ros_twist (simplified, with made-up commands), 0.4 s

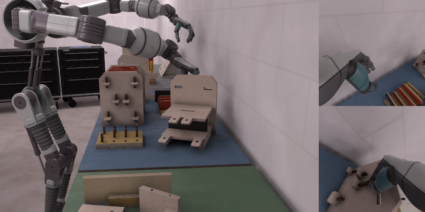R 882 -246 213, 0 -52 -86, 96 -24 14, 0, tips 21 49 153, 25 65 155, 9 54 87. L 811 356 416, 0 -47 -88, -100 2 -1, 42, tips 21 -27 153, 34 -89 154, 9 -89 154. Base. Camera 959 -1846 565, -14 95 -26, 99 14 -1

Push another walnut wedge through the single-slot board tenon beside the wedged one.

right_twist: {linear: {x: -0.003, y: -0.009, z: -0.043}, angular: {x: 0.00, y: 0.00, z: 0.00}}
right_gripper: {position: 0.000}
right_thumb: {thumb_x: -0.001, thumb_y: 0.005, thumb_z: -0.001}
right_index: {index_x: 0.000, index_y: -0.005, index_z: -0.001}
right_middle: {middle_x: 0.000, middle_y: 0.000, middle_z: -0.003}
left_twist: {linear: {x: 0.000, y: 0.000, z: 0.000}, angular: {x: 0.00, y: 0.00, z: 0.00}}
left_gripper: {position: 0.042}
left_thumb: {thumb_x: 0.000, thumb_y: 0.000, thumb_z: 0.000}
left_index: {index_x: 0.000, index_y: 0.000, index_z: 0.000}
left_middle: {middle_x: 0.000, middle_y: 0.000, middle_z: 0.000}
cmd_vel: {linear: {x: 0.000, y: 0.000}, angular: {z: 0.002}}
